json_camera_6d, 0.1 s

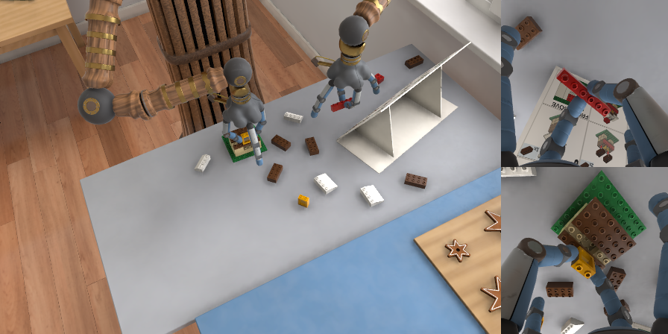R -12 -103 1458, 9 59 80, 93 -33 15, 26, tips 0 -26 178, 115 0 177, 1 20 178, -116 0 176. L 316 -217 1444, 10 59 80, -37 -73 58, 9, tips 0 19 181, 116 0 177, 0 -10 175, -116 0 177. Base. Camera 1197, -9 -58 -81
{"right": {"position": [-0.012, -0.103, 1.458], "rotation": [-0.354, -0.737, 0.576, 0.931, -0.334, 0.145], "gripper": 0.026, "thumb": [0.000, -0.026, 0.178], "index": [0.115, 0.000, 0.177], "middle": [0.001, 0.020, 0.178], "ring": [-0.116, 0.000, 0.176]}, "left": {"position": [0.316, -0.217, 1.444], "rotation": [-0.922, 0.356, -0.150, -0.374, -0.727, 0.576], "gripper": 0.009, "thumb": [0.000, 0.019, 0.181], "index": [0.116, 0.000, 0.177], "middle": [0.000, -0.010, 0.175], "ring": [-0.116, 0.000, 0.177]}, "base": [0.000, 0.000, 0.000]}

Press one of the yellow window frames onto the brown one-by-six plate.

{"right": {"position": [-0.013, -0.105, 1.457], "rotation": [-0.354, -0.737, 0.576, 0.931, -0.334, 0.145], "gripper": 0.011, "thumb": [0.000, -0.017, 0.173], "index": [0.115, 0.000, 0.177], "middle": [0.000, 0.006, 0.171], "ring": [-0.115, 0.000, 0.177]}, "left": {"position": [0.316, -0.217, 1.443], "rotation": [-0.922, 0.357, -0.150, -0.375, -0.727, 0.576], "gripper": 0.000, "thumb": [0.000, 0.001, 0.171], "index": [0.116, 0.000, 0.177], "middle": [0.000, 0.011, 0.162], "ring": [-0.116, 0.000, 0.177]}, "base": [0.000, 0.000, 0.000]}
